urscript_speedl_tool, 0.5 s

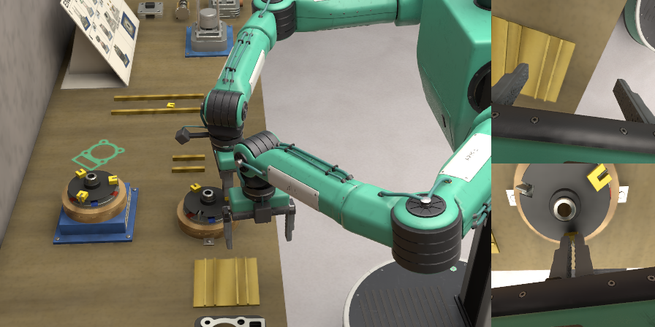R -49 1004 1249, 0 100 0, -19 0 98, 6. L 16 997 1083, 0 100 0, 98 0 18, 110. Camera 1082, -1 60 80, 100 1 0

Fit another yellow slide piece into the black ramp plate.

speedl(in_tool([-0.001, 0.001, 0.025, 0.00, 0.00, 0.00]), a=5) # right
rq_move(237) # right
speedl(in_tool([0.000, 0.000, 0.000, 0.00, 0.00, 0.00]), a=5) # left
rq_move(1) # left
